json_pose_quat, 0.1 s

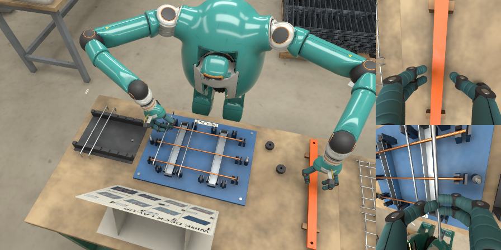R 408 -145 87, 2 37 -93, 0 -93 -37, 0, tips 0 -9 129, 12 7 131, -12 7 130. L 486 465 57, 16 0 -99, 0 -100 0, 44, tips 0 31 145, 12 -30 147, -12 -30 147. Base. Camera 1001 147 1045, -54 -18 -82, -26 96 -4
{"right": {"position": [0.408, -0.145, 0.087], "rotation": [0.190, -0.982, 0.000, -0.010], "gripper": 0.000, "thumb": [0.000, -0.009, 0.129], "index": [0.012, 0.007, 0.131], "middle": [-0.012, 0.007, 0.130]}, "left": {"position": [0.486, 0.465, 0.057], "rotation": [0.000, -0.997, 0.000, -0.078], "gripper": 0.044, "thumb": [0.000, 0.031, 0.145], "index": [0.012, -0.030, 0.147], "middle": [-0.012, -0.030, 0.147]}, "base": [0.000, 0.000, 0.000]}

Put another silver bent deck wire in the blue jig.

{"right": {"position": [0.408, -0.139, 0.083], "rotation": [0.193, -0.981, 0.000, -0.013], "thumb": [0.000, 0.006, 0.117], "index": [0.012, -0.005, 0.123], "middle": [-0.012, -0.005, 0.123]}, "left": {"position": [0.486, 0.465, 0.058], "rotation": [0.000, -0.997, 0.000, -0.079], "thumb": [0.000, 0.030, 0.146], "middle": [-0.012, -0.029, 0.146]}}
